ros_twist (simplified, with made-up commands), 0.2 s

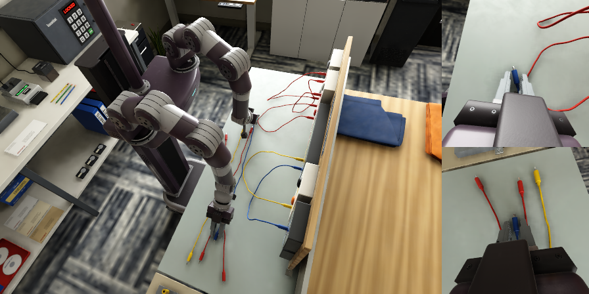R 394 -377 18, 0 -66 -75, -100 -1 1, 23. L 354 225 18, 5 64 -77, 100 -7 1, 23. Base. Camera 611 -561 1031, -29 47 -84, 92 36 -12

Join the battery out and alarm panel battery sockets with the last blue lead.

right_twist: {linear: {x: 0.001, y: -0.001, z: 0.000}, angular: {x: -0.01, y: 0.01, z: -0.01}}
right_gripper: {position: 0.001}
left_twist: {linear: {x: -0.001, y: -0.001, z: -0.002}, angular: {x: 0.00, y: 0.00, z: 0.00}}
left_gripper: {position: 0.002}
cmd_vel: {linear: {x: 0.000, y: 0.000}, angular: {z: 0.00}}
